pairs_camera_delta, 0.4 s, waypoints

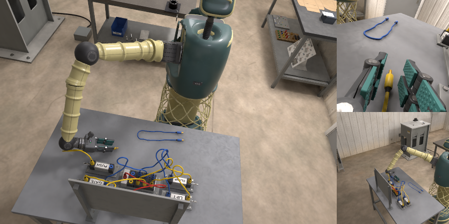R -335 194 1395, 88 14 45, 17 79 -58, 31. Base. Camera 1299, 11 -60 -79

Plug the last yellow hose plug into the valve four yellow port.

position x=+0 y=+5 z=+7 rotation rx=+0.0 ry=-0.1 rz=+0.0 | base forward=+0 left=+0 turn_left=+0.0
